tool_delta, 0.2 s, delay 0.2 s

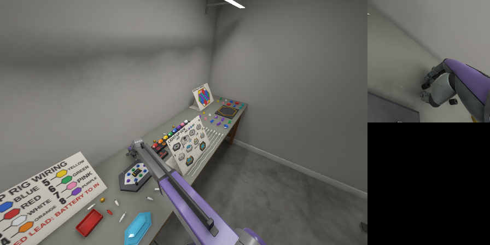R -421 821 688, -1 100 0, -76 0 65, 29, tips 15 26 122, 23 69 123, 6 69 123, -9 31 78, -18 32 70. Base. Camera 1703, 0 57 82, 100 0 0

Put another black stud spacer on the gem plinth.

R500500500500500500485t500509500i500491500m500494500r500500500l500500501 B500500500
